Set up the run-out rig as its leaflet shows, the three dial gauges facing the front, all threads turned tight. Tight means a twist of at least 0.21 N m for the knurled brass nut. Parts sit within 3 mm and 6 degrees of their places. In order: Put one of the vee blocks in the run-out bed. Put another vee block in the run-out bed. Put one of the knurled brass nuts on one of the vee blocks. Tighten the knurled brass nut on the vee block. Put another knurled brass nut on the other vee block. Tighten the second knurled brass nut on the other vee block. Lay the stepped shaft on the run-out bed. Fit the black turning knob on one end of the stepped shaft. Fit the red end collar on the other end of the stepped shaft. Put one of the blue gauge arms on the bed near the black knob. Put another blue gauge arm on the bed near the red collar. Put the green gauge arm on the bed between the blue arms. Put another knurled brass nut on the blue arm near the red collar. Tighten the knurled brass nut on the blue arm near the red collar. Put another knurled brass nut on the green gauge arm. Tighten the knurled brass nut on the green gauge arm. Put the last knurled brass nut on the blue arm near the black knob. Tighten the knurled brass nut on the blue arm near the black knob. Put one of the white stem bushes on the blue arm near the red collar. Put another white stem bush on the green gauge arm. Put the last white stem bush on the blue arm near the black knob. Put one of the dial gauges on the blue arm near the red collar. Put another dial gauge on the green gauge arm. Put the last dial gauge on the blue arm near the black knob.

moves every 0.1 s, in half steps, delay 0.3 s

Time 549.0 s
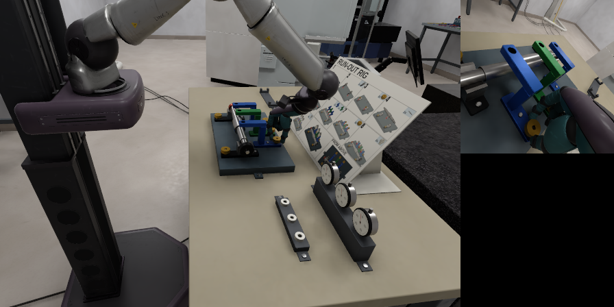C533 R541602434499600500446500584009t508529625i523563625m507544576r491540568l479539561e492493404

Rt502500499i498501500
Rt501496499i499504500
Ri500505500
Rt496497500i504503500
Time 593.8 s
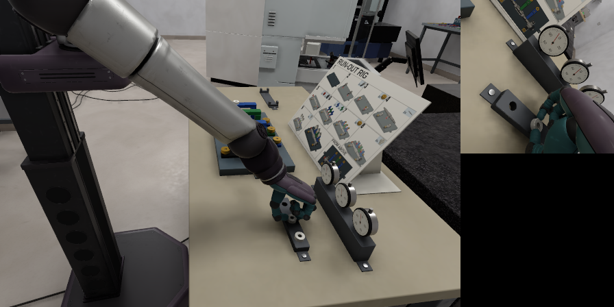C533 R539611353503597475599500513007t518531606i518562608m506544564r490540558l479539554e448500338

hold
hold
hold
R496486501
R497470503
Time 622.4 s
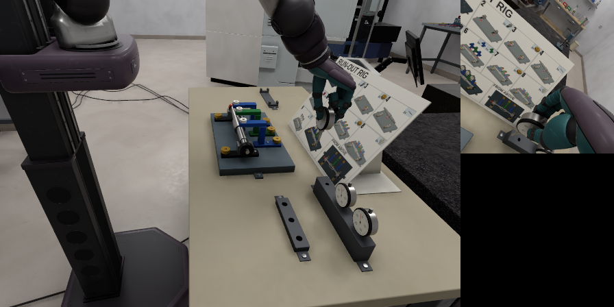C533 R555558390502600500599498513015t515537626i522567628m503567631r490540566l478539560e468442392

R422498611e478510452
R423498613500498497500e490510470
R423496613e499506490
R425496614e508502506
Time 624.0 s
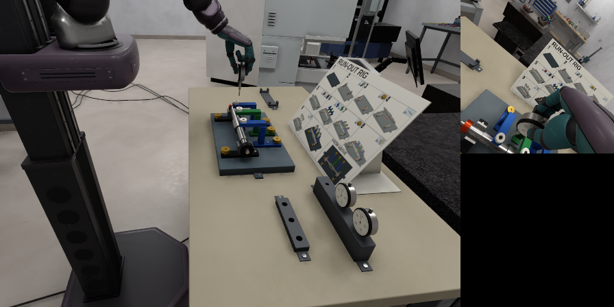C533 R508556463508600499598492516015t515537626i522567628m503567631r490540566l478539560e468439399

hold
hold
hold
R499500501
R500500503
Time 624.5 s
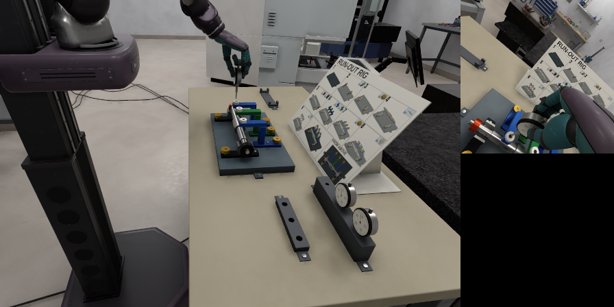C533 R506559465508600499598492516015t515537626i522567628m503567631r490540566l478539560e473443402

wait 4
R494504503497502497500
R493508504494502494500
R491512506493502496500
R494514506
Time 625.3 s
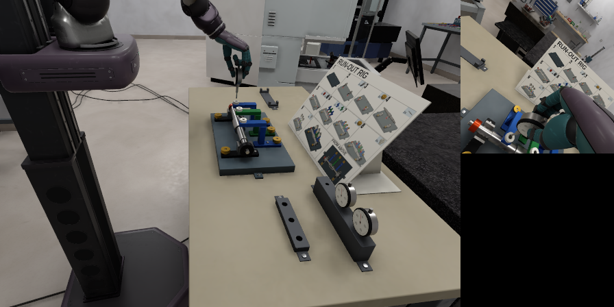C533 R506560465508600499598492516015t515537626i522567628m503567631r490540566l478539560e473443402

R496514504
R497514503
R496514501
R497514503
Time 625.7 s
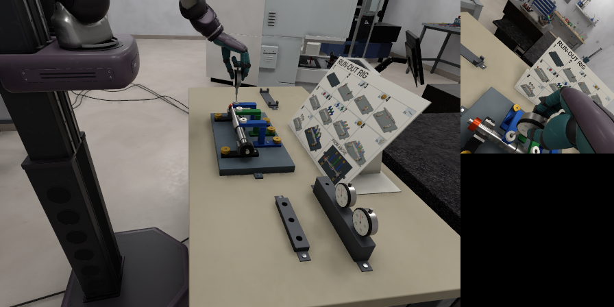C533 R506562465510599496598491515015t515537626i522567628m503567631r490540566l478539560e476445404

R499514501
R499514501
R497514500e516522490
R496514501
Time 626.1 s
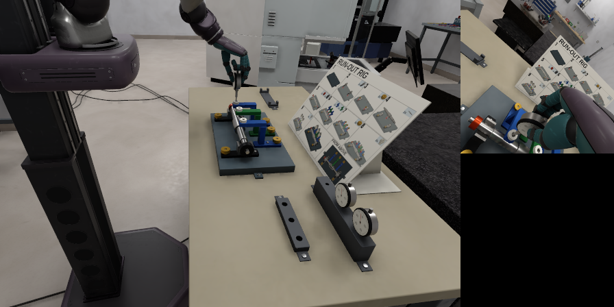C533 R506564465510599496598491515015t515537626i522567628m503567631r490540566l478539560e478447405

R496514501
R497516503
R497516503
R497514503
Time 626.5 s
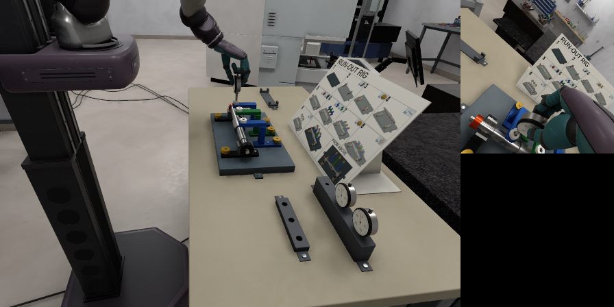C533 R506567465510599496598491515015t515537626i522567628m503567631r490540566l478539560e481450405

R497514503
R496514501
R496514501
R496514501
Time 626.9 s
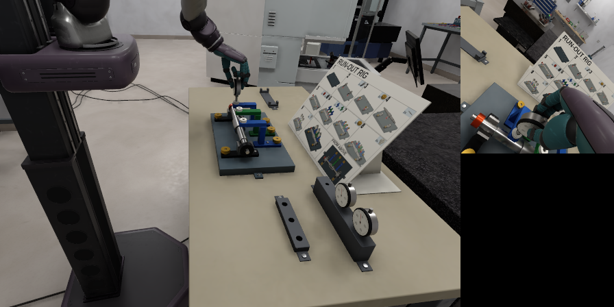C533 R506569465510599496598491515015t515537626i522567628m503567631r490540566l478539560e483452406

R497514503
R499514501
R499510501
hold
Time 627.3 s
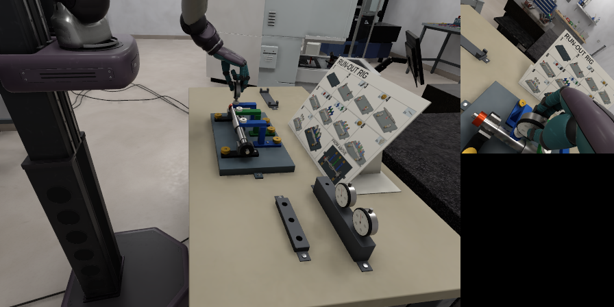C533 R506572465510599496598491515015t515537626i522567628m503567631r490540566l478539560e485455406

hold
R496500501
hold
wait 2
Rt498504498i499489497m501489496
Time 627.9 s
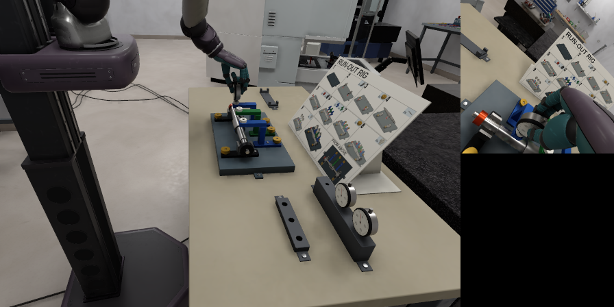C533 R506573465510599496598491515015t515537626i522567628m503567631r490540566l478539560e486456407

R497498503t500501500i500498500m500498500
R494482503t500499500i500502500m500502500
R494462500t501500499i500506500m499505500
R500442486t500494499i499508499m500506498e448444467
R513436465t500487498i500509498m501507496e432436449
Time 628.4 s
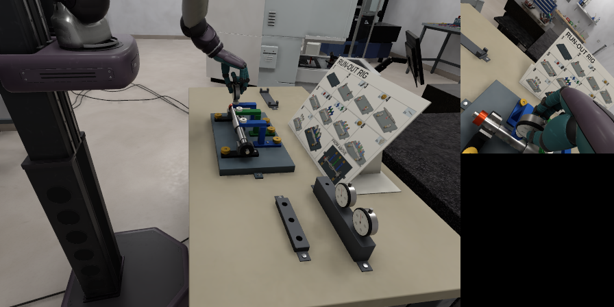C533 R506573465510599496598491515018t515533626i522566628m504566631r490540566l478539560e486456407

R531456432t500490499i501502498m502502496e432450429
R549482407501502501500t500495499i502496499m502498497e442470416
R560504390501500504500i501494500m502496499e452490412
R566512384t500501500e459500414
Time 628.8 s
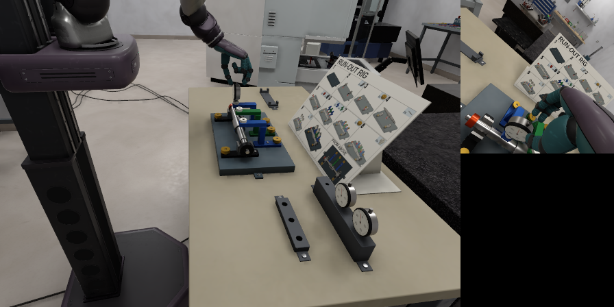C533 R508563460510599496598491515035t515524625i522576626m504573627r490540566l478539560e476446400

R564514383500500503500i500498500e462506422
R564514383501502501500e466510429
R564512383503502503500m500499499e471512436
R564512383e476514445
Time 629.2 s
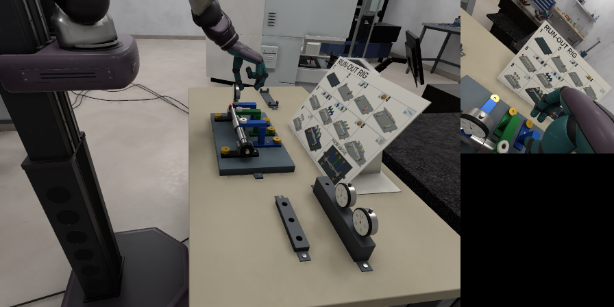C533 R518564444508600497599492515031t515524624i523570626m506570626r490540566l478539560e469444390

R564512383e482516453
R563514384500500503500e490520462
R563514384
R564512383500502503500
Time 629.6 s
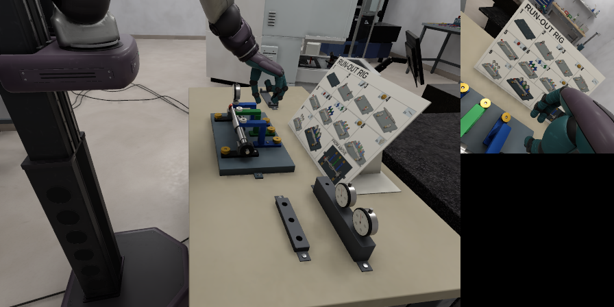C533 R529566424506600498599494514030t515524624i523569626m506569625r490540566l478539560e463445379

R564512383501502501500
R564512383501502501500
R563512384501500501500
R563512384500500503500
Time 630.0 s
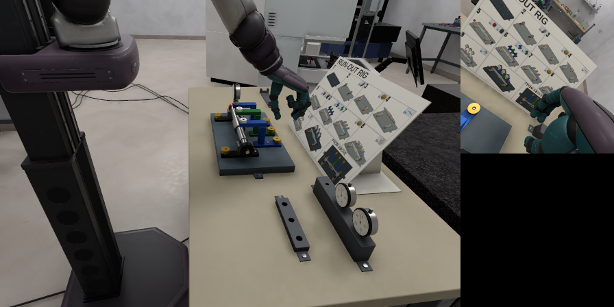C533 R540569403504600498599496514030t515524624i523569626m506569625r490540566l478539560e461447374

R563512384500500503500
R564512386500502503500
R563512384501502501500
R561514389501502501500e557564503
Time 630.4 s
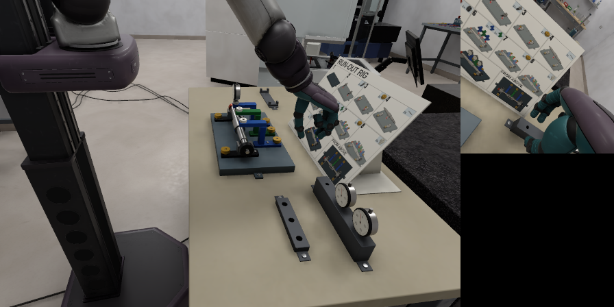C533 R551571383503600499599498514030t515524624i523569626m506569625r490540566l478539560e465451373

R549524410e552568496
R534532438e544566493
R516528468500500500500e530550490
Re518534493
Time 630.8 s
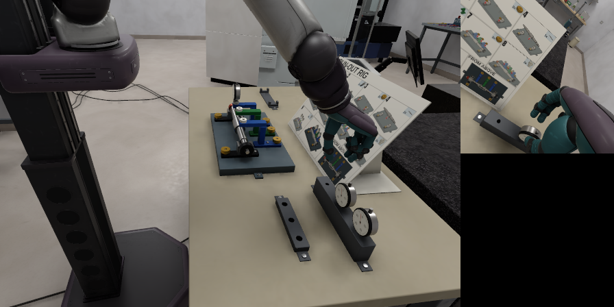C533 R562573364501600500599499513030t515524624i523569626m506569625r490540566l478539560e472458373

hold
hold
hold
hold
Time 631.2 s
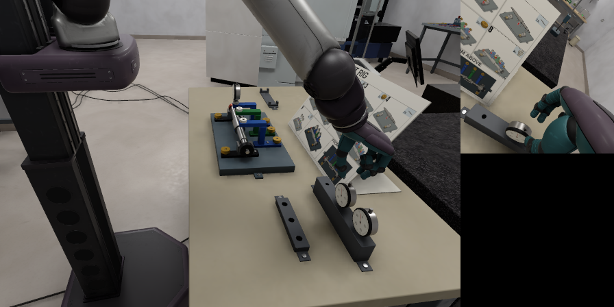C533 R566578357500600501599500513030t515524624i523569626m506569625r490540566l478539560e476465372

hold
hold
R496498501
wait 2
R497518503
R497540503
R497558503
R499560501
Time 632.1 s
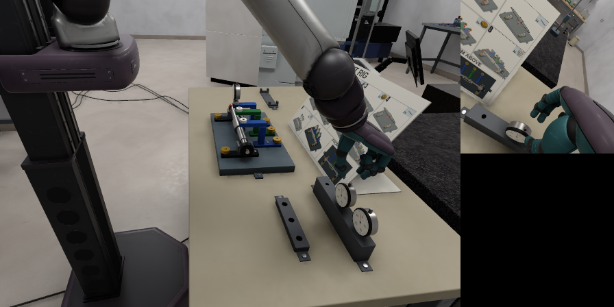C533 R566578357501600500599499513030t515524624i523569626m506569625r490540566l478539560e476465372

R499552501
R497542503
R496526501
hold
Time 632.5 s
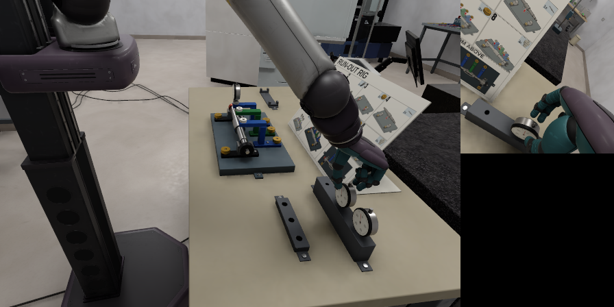C533 R566586357500600501599500513030t515524624i523569626m506569625r490540566l478539560e478470369

hold
hold
Rt501508500i498494500m498492500
Rt502519499i498490500m498491502
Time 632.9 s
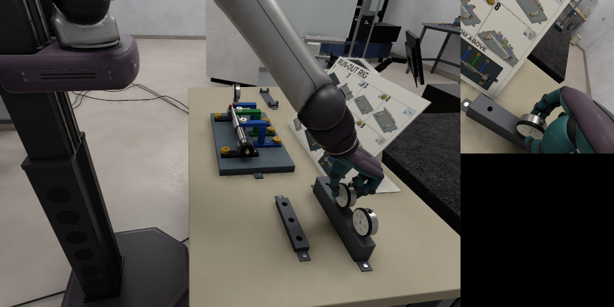C533 R566591357501600500599499513030t515524624i523569626m506569625r490540566l478539560e478475367

Ri498489499m498491501
Rt501517498i499488498m499491501
R496502501499500501500t502525493i499485496m499489499
Rt503533488m500488498
Rt503536486m501486496
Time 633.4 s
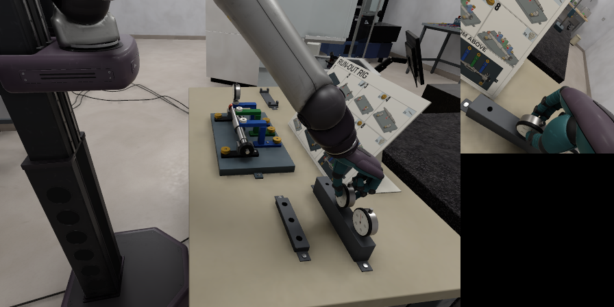C533 R566591357501600500599499513017t516532626i522564627m504563628r490540566l478539560e478475367

Rt502537485m501486495
Rt501537484
hold
hold
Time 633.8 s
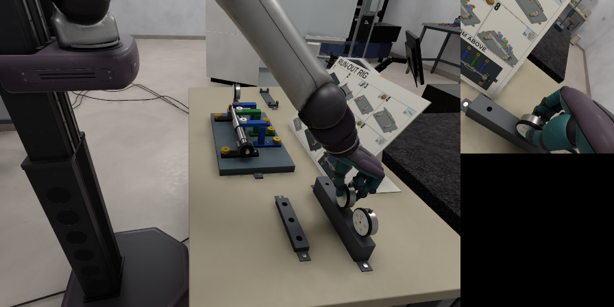C533 R566591357500600500599500513015t516534626i522565627m502563630r490540566l478539560e479475368

R497488503
R497472503
R497454503
R494438503
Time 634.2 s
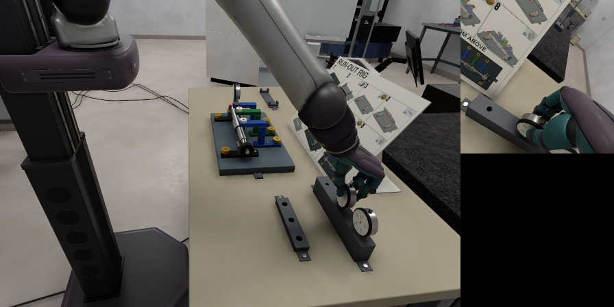C533 R566590357500600500599500513015t516536626i521566627m501564630r490540566l478539560e479474368

R494430503
R490422510
R479418530500500497500
R462416555
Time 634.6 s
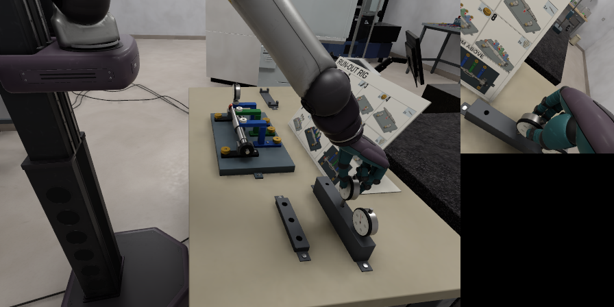C533 R566582357500600500599500513015t516536626i521567628m501564630r490540566l478539560e477468371

R443432585500498497500
R430454603500498497500
R423472616
R420478618500498497500
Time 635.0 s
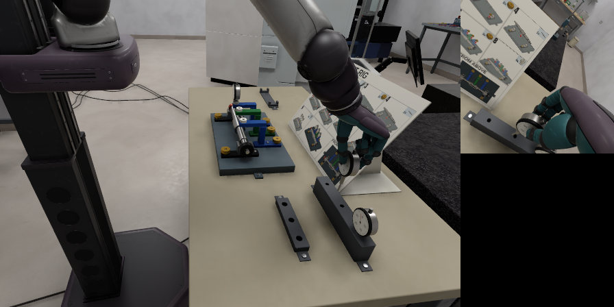C533 R563570363501600500599499513014t516536626i521567628m501564631r490540566l478539560e473459374

R420478618
R420480618500498497500
R420480618
R420480618500500497500e472482500
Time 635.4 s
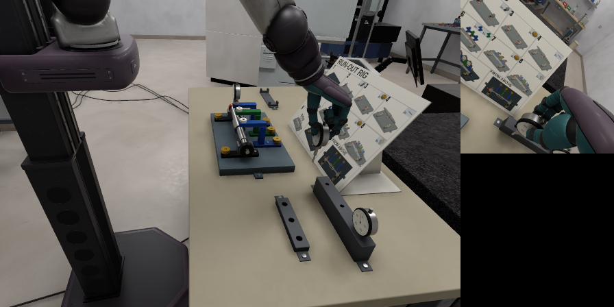C533 R549564384503600499599497514014t516536626i521567628m501564631r490540566l478539560e461445376

R420480618500498497500e477484503
R420482618e484486507
R420482618501498499500e493482521
R420482621501498499500e500482531
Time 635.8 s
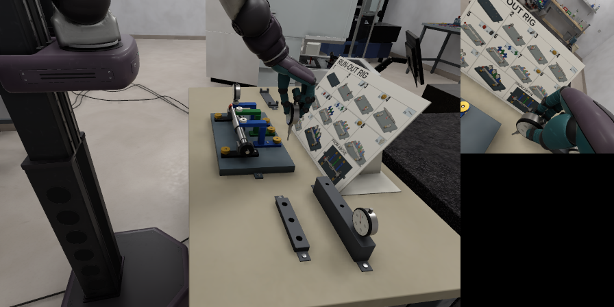C533 R538561402505600499599495514014t516536626i521567628m501565631r490540566l478539560e456441377

R420480621501498496500e505482540
R420480618e510482544
R420480618e514482551
R423484613500500497500e521488552
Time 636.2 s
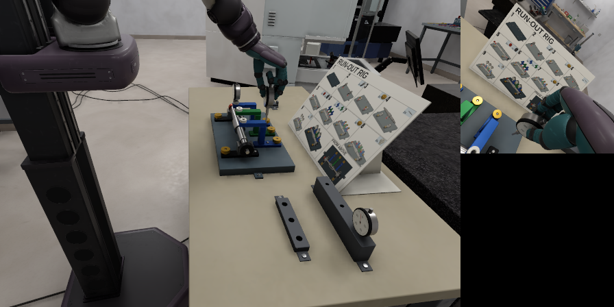C533 R525558422506600499599494515014t516536626i521567628m501565631r490540566l478539560e453438379

R437502593
R454522565
R476524535
R487516515
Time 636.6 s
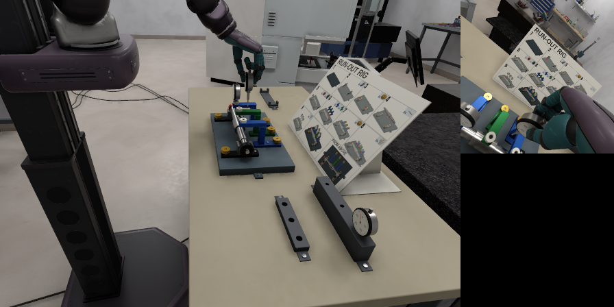C533 R511555443509600499598492515014t516536626i521567628m501565631r490540566l478539560e456434390

R494504506
hold
hold
hold
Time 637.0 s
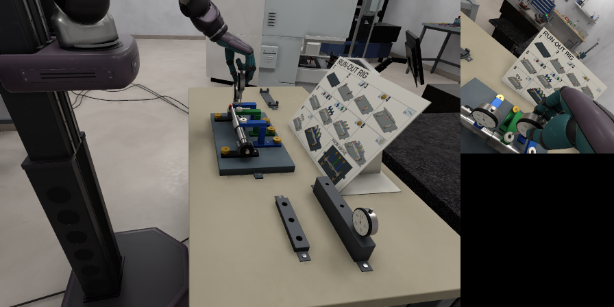C533 R508558447509600500598492515014t516536626i521567628m501565631r490540566l478539560e462438391

hold
R497500503
hold
R499502501
R499500501
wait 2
R497500503500498500500
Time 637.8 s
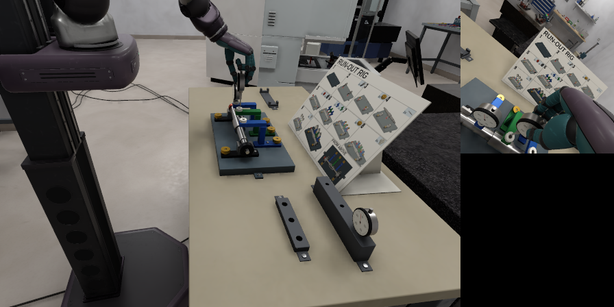C533 R508558447509600500598492515014t516536626i521567628m501565631r490540566l478539560e462438391

R497502506496490501500
R496506507493482504500
R496508507493484504500
R496512504
R497512503
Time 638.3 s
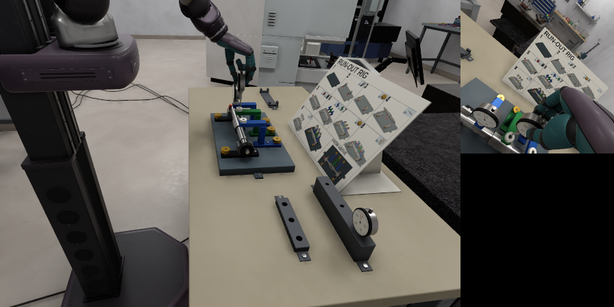C533 R509559447508600499598492518014t516536626i521567628m501565631r490540566l478539560e462437391

R497514503
R497514503
R497514503
R499514501
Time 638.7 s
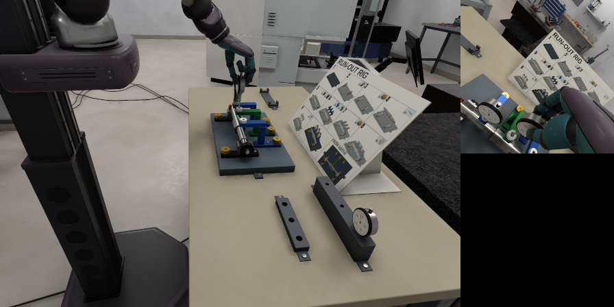C533 R508560448506600497597495524014t516536626i521567628m501565631r490540566l478539560e463439391

R497514503
R497514503e518522487
R496514501e518522487
R497514500e517524486
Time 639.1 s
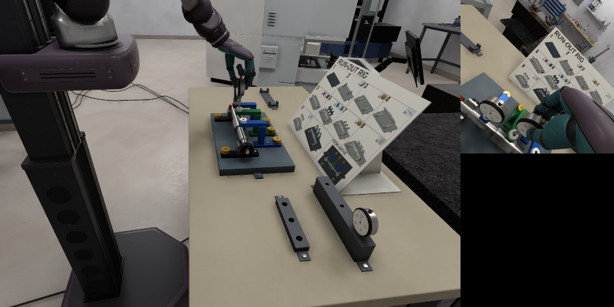C533 R508563448506600497597495524014t516536626i521567628m501565631r490540566l478539560e467441390

R497514500
R497514503
R497514503
R497514503
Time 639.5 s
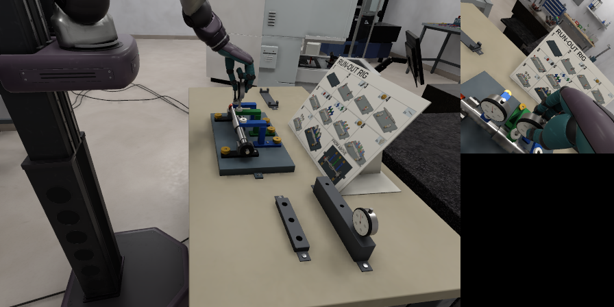C533 R508565448506600497597495524014t516536626i521567628m501565631r490540566l478539560e469444389

R496514501
R496514501
R497514503
R497514503
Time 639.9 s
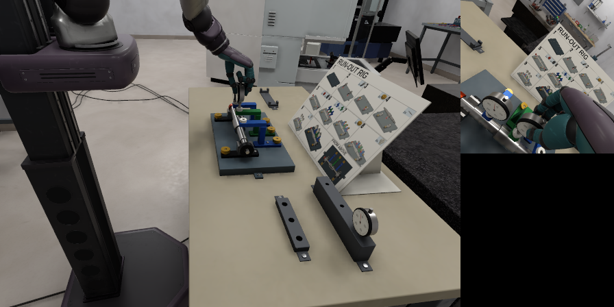C533 R508568448506600497597495524014t516536626i521567628m501565631r490540566l478539560e471447389

R497512503
R496510501
hold
hold
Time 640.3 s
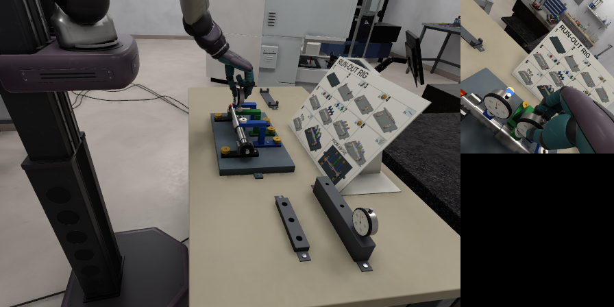C533 R509570448506600497597495524014t516536626i521567628m501565631r490540566l478539560e474450388

hold
Rt498504498i500491498m501492497
R497498503t500499500i500499500m500499500
R497482503t500498500i500502500m499502500
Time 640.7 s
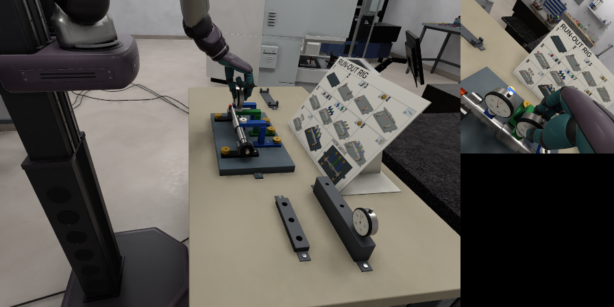C533 R508571448506600497597495524014t516537626i521567628m501565631r490540566l478539560e475451388

R497462500t500499500i499506500m499505500e460460503
R504440484t500492499i499509499m500509498e431438498
R514436463t499488498i501508498m503507496e414432490
R533456431501502501500t499492498i502500498m504503496e422454473
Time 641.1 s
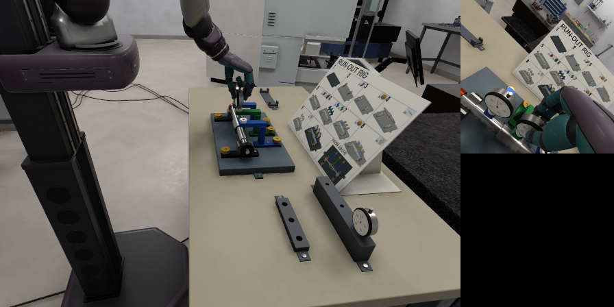C533 R508571448506600497597495524019t516533626i521567628m501565631r490540566l478539560e474450388

R550484405501504501500t499497499i503495499m504498497e445484453
R561506389m503497499e468508442
R566514382500504503500t500501500e479520442
R564516380500504503500i500498500e485522448
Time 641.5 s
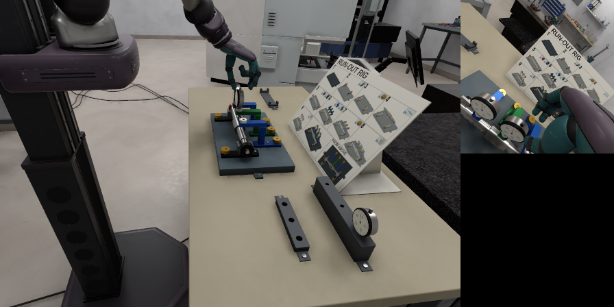C533 R512561440506600497597495523035t515523625i522574626m504572626r490540566l478539560e459439385

R563516381
R563516381501504501500
R563514381500506500500
R564514383500506500500
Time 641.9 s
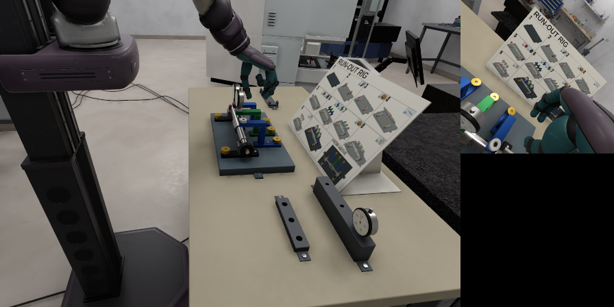C533 R522563423504600497598496521031t515524625i524570626m506570626r490540566l478539560e456440378

R564514383500506500500
R564516383501504501500
R563516381501504501500
R563514381501504501500
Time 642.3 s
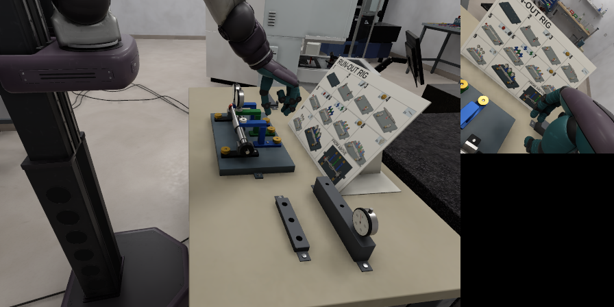C533 R533565403504600498598497519030t515524624i524569626m506570626r490540566l478539560e455444373

R563514381500506500500
R564514383
R563514384500506500500e558552499
R564514383500504503500e561560502
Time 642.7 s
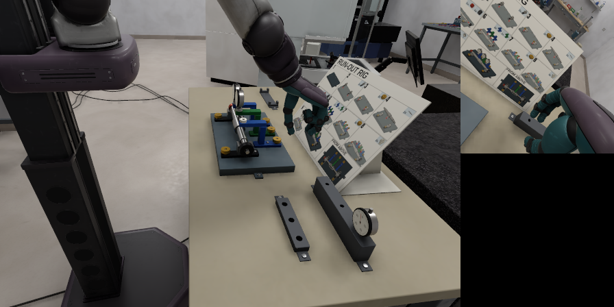C533 R545568382502600499599498516030t515524624i524569626m506570626r490540566l478539560e459448371

R563512384500504503500e562568500
R564514383499504501500e559582492
R560516387500506500500e557590486
R549526410
